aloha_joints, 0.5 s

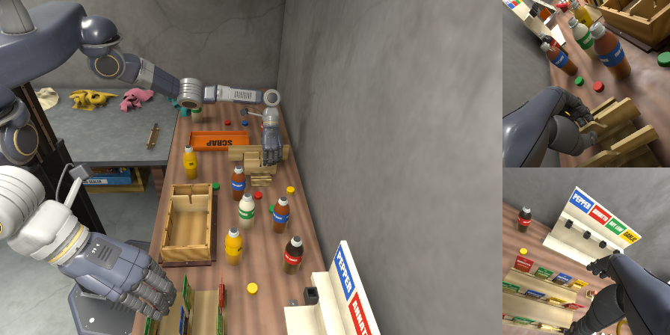R joints 82 70 -50 105 70 -96 8, 430 -411 350, 0 0 -100, 100 0 0, 96, tips 15 -12 123, 21 106 124, 4 106 125, -13 107 122, -28 104 102. L joints 32 59 -42 32 73 -85 -93, 594 283 80, 0 0 -100, -20 98 0, 13, tips 15 -33 124, 21 -62 125, 4 -61 126, -12 -61 122, -27 -64 109. Torso joints 645. Base. Camera 636 -624 834, -8 75 -66, 99 14 4
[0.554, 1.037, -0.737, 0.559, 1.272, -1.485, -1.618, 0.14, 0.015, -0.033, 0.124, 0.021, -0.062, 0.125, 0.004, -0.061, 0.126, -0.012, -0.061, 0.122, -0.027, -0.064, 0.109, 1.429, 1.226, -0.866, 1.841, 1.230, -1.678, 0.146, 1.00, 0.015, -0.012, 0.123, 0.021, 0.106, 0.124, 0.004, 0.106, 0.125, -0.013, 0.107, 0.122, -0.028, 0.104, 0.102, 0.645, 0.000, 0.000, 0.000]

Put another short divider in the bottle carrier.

[0.544, 1.035, -0.733, 0.526, 1.271, -1.469, -1.643, 0.00, 0.015, -0.038, 0.125, 0.021, -0.052, 0.125, 0.004, -0.052, 0.125, -0.012, -0.051, 0.122, -0.027, -0.054, 0.109, 1.429, 1.226, -0.866, 1.841, 1.230, -1.678, 0.147, 1.00, 0.015, -0.012, 0.123, 0.021, 0.106, 0.124, 0.004, 0.106, 0.125, -0.013, 0.107, 0.122, -0.028, 0.104, 0.102, 0.645, 0.000, 0.000, 0.000]
